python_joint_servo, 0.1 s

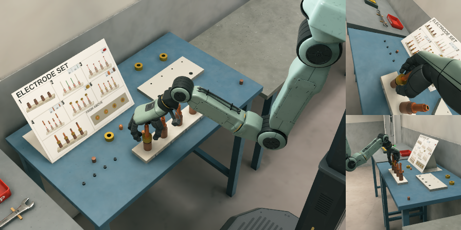R joints -24 3 114 6 -81 -8, 518 242 90, 0 0 -100, 83 56 0, 41, tips 19 26 149, 31 86 150, 8 86 150, -13 49 77. Torso joints 734. Base. Camera -242 1038 1402, 42 -53 -74, -78 -63 0
arm.servo_j([-0.427, 0.059, 1.996, 0.098, -1.418, -0.148])
arm.gripper.move(0.041)
arm.move_thumb(0.019, 0.026, 0.149)
arm.move_index(0.031, 0.086, 0.150)
arm.move_middle(0.008, 0.086, 0.150)
arm.move_ring(-0.013, 0.049, 0.077)
torso.move(0.734)
base.move(0.000, 0.000, 0.000)

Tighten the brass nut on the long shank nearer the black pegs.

arm.servo_j([-0.347, 0.101, 1.944, 0.312, -1.476, -0.477])
arm.move_ring(-0.013, 0.049, 0.080)
